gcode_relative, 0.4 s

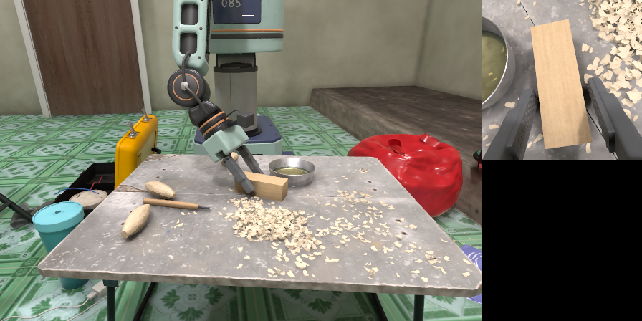R 628 3 307, 32 54 -77, 86 -51 0, 47. Camera 1178 -65 576, -93 6 -36, 7 100 -2

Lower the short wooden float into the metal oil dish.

G91 G1 X-12.9 Y-2.2 Z39.5 A-1.2 B3.8 C-8.4 S42.1
